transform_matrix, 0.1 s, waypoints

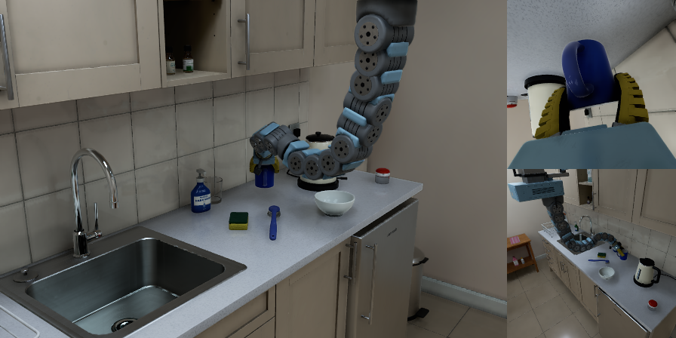R 690 -230 1042, 41 -57 -71, 81 59 0, 74. Base. Camera -531 1358 1636, 60 -75 -28, -78 -63 0
matrix: -0.419 0.808 0.414 0.690 0.575 0.589 -0.568 -0.230 -0.703 0.000 -0.711 1.042; gripper: 0.074
base: 0.000 0.000 0.000

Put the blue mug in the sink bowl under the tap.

matrix: -0.499 0.706 0.503 0.688 0.497 0.708 -0.501 -0.180 -0.709 0.000 -0.705 1.042; gripper: 0.064
